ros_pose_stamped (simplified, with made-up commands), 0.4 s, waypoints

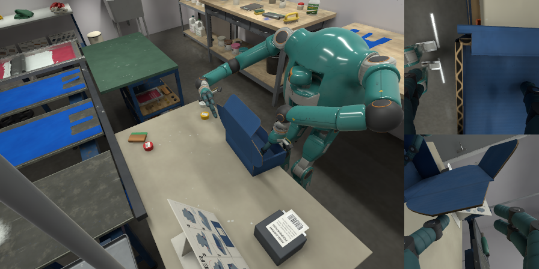R 571 -120 183, 30 95 0, 25 -8 97, 60, tips 0 -39 146, 12 38 146, -12 39 147. L 413 130 10, 6 -5 -100, 99 -15 6, 126, tips 0 77 145, 12 -75 147, -12 -75 146. Base. Camera 979 591 817, -31 -65 -69, -86 50 -9
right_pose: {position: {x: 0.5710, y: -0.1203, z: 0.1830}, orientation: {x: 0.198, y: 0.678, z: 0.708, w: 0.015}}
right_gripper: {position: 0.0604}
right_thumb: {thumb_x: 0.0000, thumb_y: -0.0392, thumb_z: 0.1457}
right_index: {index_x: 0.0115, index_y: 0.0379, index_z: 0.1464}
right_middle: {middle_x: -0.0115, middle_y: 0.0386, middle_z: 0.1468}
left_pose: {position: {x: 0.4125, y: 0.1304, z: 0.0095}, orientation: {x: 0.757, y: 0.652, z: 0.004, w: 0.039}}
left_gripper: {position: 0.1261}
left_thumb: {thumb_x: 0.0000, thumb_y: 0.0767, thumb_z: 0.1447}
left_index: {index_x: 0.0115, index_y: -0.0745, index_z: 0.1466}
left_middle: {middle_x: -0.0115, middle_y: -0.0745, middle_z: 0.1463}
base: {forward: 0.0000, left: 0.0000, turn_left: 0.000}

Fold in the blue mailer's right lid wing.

right_pose: {position: {x: 0.5528, y: -0.1167, z: 0.1822}, orientation: {x: 0.199, y: 0.679, z: 0.707, w: 0.015}}
right_gripper: {position: 0.0606}
right_thumb: {thumb_x: 0.0000, thumb_y: -0.0389, thumb_z: 0.1460}
right_index: {index_x: 0.0115, index_y: 0.0379, index_z: 0.1472}
left_pose: {position: {x: 0.4071, y: 0.1380, z: -0.0100}, orientation: {x: 0.751, y: 0.660, z: -0.026, w: -0.006}}
left_gripper: {position: 0.1188}
left_thumb: {thumb_x: 0.0000, thumb_y: 0.0542, thumb_z: 0.1517}
left_index: {index_x: 0.0115, index_y: -0.0747, index_z: 0.1466}
left_middle: {middle_x: -0.0115, middle_y: -0.0742, middle_z: 0.1464}
base: {forward: 0.0000, left: -0.0001, turn_left: 0.000}
